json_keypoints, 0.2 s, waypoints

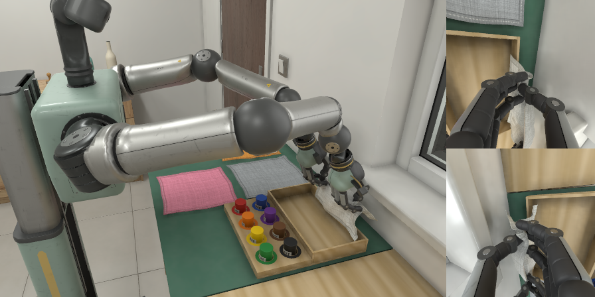R 725 -231 136, 40 0 -92, -92 0 -40, 0, tips 0 -3 142, 23 2 143, 0 14 148, -23 1 144. L 719 -62 114, 41 0 -91, 91 -1 41, 0, tips 0 5 142, 23 2 143, 0 -13 148, -23 1 143. Base. Camera 175 -890 721, 23 86 -46, 96 -27 -2
{"right": {"points": [676.9, -231.2, 246.4, 734.2, -231.2, 140.5, 715.9, -231.1, 132.5], "thumb": [0.0, -2.6, 141.6], "index": [23.0, 1.7, 143.4], "middle": [0.0, 14.0, 148.4], "ring": [-23.0, 1.5, 143.8]}, "left": {"points": [669.8, -61.5, 223.4, 728.4, -61.7, 118.2, 710.2, -61.5, 109.9], "thumb": [0.0, 4.6, 142.3], "index": [23.0, 2.1, 143.2], "middle": [0.0, -12.6, 148.3], "ring": [-23.0, 1.2, 143.4]}, "base": [0.0, 0.0, 0.000]}

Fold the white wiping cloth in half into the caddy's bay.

{"right": {"points": [676.1, -231.1, 245.6, 733.5, -231.0, 139.7, 715.1, -230.9, 131.7], "thumb": [0.0, 4.8, 138.2], "index": [23.0, 1.0, 143.0], "middle": [0.0, 0.1, 143.1], "ring": [-23.0, 0.6, 143.6]}, "left": {"points": [669.5, -61.7, 222.8, 728.2, -61.9, 117.6, 710.0, -61.8, 109.3], "thumb": [0.0, -4.6, 137.7], "index": [23.0, 1.8, 143.2], "middle": [0.0, 2.0, 142.6], "ring": [-23.0, 2.0, 143.0]}, "base": [0.0, 0.2, 0.000]}
